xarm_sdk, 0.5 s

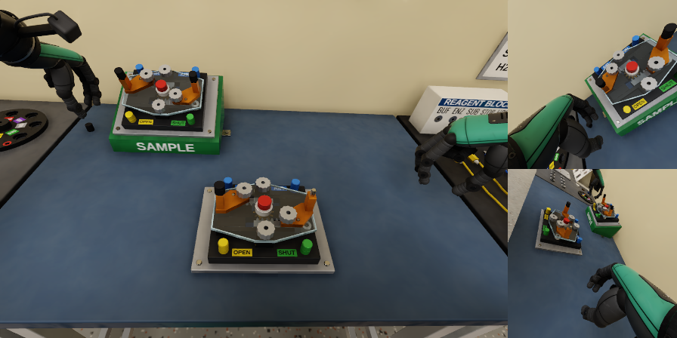R 359 -406 107, 0 1 -100, 77 64 1, 33, tips 15 23 124, 23 71 125, 7 71 125, -10 40 66, -21 39 60. L 687 164 116, 5 -2 -100, -97 25 -5, 29, tips 15 -25 124, 24 -69 126, 6 -69 125, -10 -40 66, -21 -39 59. Base. Head -16 32. Camera 176 -24 379, 69 -23 -69, -26 -96 6
right.set_servo_cartesian([359.1, -405.9, 107.3, 179.6, -0.5, 130.0])
right.set_gripper_position(290)
right.move_thumb(15.2, 23.0, 124.4)
right.move_index(23.5, 70.7, 125.3)
right.move_middle(6.7, 70.8, 125.3)
right.move_ring(-9.6, 40.0, 65.8)
right.move_little(-21.0, 39.0, 59.6)
left.set_servo_cartesian([687.4, 164.2, 116.1, -177.1, -0.7, -104.4])
left.set_gripper_position(259)
left.move_thumb(14.9, -24.6, 124.3)
left.move_index(23.7, -68.7, 125.5)
left.move_middle(6.4, -69.1, 125.3)
left.move_ring(-9.9, -40.2, 66.0)
left.move_little(-21.3, -38.9, 59.4)
base.move(0.0, 0.0, 0.0)
head.move(-15.6, 31.9)

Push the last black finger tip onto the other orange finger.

right.set_servo_cartesian([359.1, -405.9, 107.0, 179.6, -0.5, 130.0])
right.set_gripper_position(292)
right.move_thumb(15.1, 23.3, 124.4)
right.move_index(23.4, 70.1, 125.2)
right.move_ring(-9.6, 40.2, 65.6)
right.move_little(-20.7, 38.9, 59.5)
left.set_servo_cartesian([772.1, 208.4, 56.8, -175.8, -0.8, -95.1])
left.set_gripper_position(258)
left.move_thumb(14.9, -24.1, 124.3)
left.move_middle(6.6, -68.5, 125.3)
left.move_ring(-10.0, -40.1, 65.5)
left.move_little(-20.7, -38.8, 58.8)
base.move(0.0, -0.1, 0.0)
head.move(-15.8, 31.9)
